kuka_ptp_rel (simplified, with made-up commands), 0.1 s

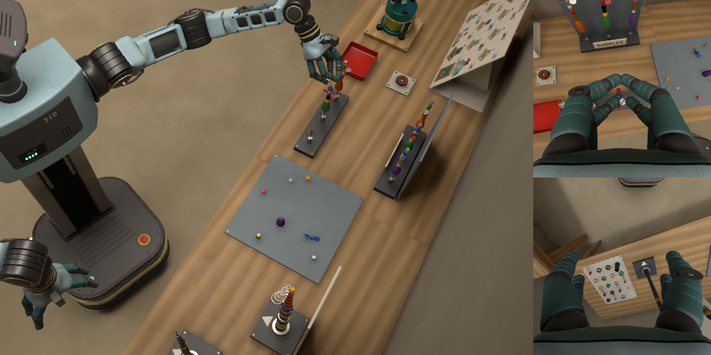R joints 129 33 -111 81 -59 97 134, 500 -172 1131, 0 0 -100, 0 100 0, 112, tips 19 -66 131, 19 66 131, -19 66 131, -19 -66 131. L joints -24 72 60 68 81 -77 60, 402 735 1032, 66 10 -74, 16 -99 0, 0, tips 19 5 131, 19 -8 131, -19 -11 132, -19 13 132. Torso joints 665. Base. Camera 966 -86 2239, -32 34 -88, 66 75 5

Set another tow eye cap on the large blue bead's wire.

L: PTP_REL {A1 0.08, A2 -0.02, A3 -0.02, A4 -0.12, A5 -0.02, A6 -0.02, A7 -0.13}
